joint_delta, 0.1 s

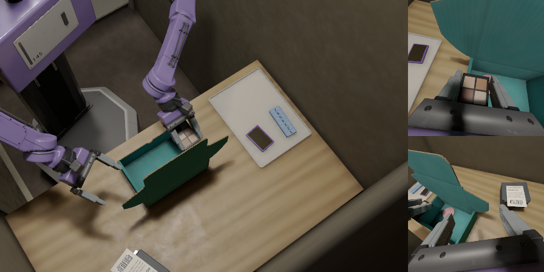R joints 163 16 3 137 -20 26 160, 513 -198 239, 75 25 -61, 31 -95 0, 94. L joints 55 39 108 111 2 80 36, 576 73 125, 70 -18 -69, -25 -97 0, 57. Torso joints 831. Base. Camera 889 -327 1527, -19 29 -94, 78 63 4

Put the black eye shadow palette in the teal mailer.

R500501500500499500500500 L534388466454462574510497 B500500500
